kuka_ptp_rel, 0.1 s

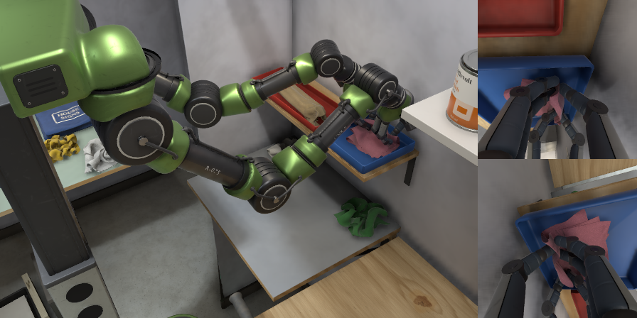R joints 2 37 88 2 -77 -170, 741 -220 1232, 14 14 -98, -98 15 -12, 0, tips 0 -10 144, 12 4 145, -12 5 144. L joints -27 46 68 -7 -63 -151, 741 -136 1232, 14 -29 -95, 99 -6 16, 0, tips 0 9 147, 12 -6 147, -12 -6 148. Torso joints 816. Base. Camera -50 -884 1997, 35 68 -64, 86 -50 -7

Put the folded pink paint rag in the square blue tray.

R: PTP_REL {A1 -0.12, A2 -0.24, A3 0.43, A4 -0.09, A5 -0.19, A6 0.10}
L: PTP_REL {A1 0.02, A2 -0.31, A3 0.65, A4 0.44, A5 -0.37, A6 -0.59}
